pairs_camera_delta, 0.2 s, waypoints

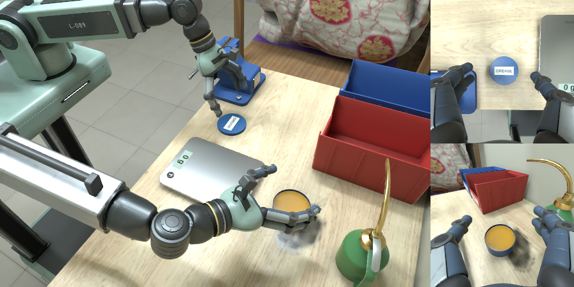R 143 91 599, 87 -21 44, 47 60 -65, 106, tips 0 -63 146, 12 61 147, -12 61 147. L 38 -121 820, 42 74 53, -52 67 -52, 99, tips 0 59 145, 12 -58 146, -12 -58 146. Camera 624, -6 -67 -74

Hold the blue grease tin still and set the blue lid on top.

R: position x=+16 y=+19 z=+30 rotation rx=-2.2 ry=+0.7 rz=-4.5 grip=+1 thumb thumb_x=+0 thumb_y=+0 thumb_z=+0 index index_x=+0 index_y=+0 index_z=+0 middle middle_x=+0 middle_y=+0 middle_z=+0 | L: position x=+1 y=+18 z=+15 rotation rx=+1.6 ry=-2.2 rz=-0.8 grip=+1 thumb thumb_x=+0 thumb_y=+0 thumb_z=+0 index index_x=+0 index_y=+0 index_z=+0 middle middle_x=+0 middle_y=+0 middle_z=+0
